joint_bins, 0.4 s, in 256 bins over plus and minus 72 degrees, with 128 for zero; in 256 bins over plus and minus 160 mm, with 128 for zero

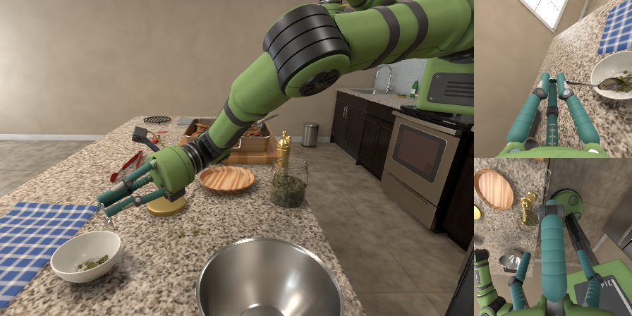R joints 108 14 -79 93 -71 104 -97, 413 1 404, 0 0 -100, 0 -100 0, 102. L joints 73 68 -114 81 17 -93 -69, 414 678 183, 2 98 -20, 93 -9 -36, 15. Torso joints 918. Camera 17 795 403, 65 -67 -36, -72 -69 1

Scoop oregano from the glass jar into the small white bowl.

128 128 128 128 128 128 128 255 141 124 140 139 169 98 135 0 129
